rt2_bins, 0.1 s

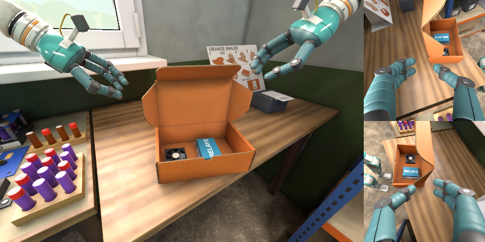R 568 -211 235, 5 65 -76, 97 15 19, 35, tips 0 -26 145, 12 26 146, -12 26 146. L 535 158 200, 24 -67 -70, -97 -16 -18, 36, tips 0 27 145, 12 -26 147, -12 -26 147. Base. Head 0 31. Camera 197 0 307, 86 0 -51, 0 -100 0

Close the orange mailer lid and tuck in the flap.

0 135 122 120 134 130 129 183 128 128 128 128 128 128 128 128 128 128 128 128 128 128 128 183 128 128 128 128 128 128 128 128 128 128 128 128 128 128
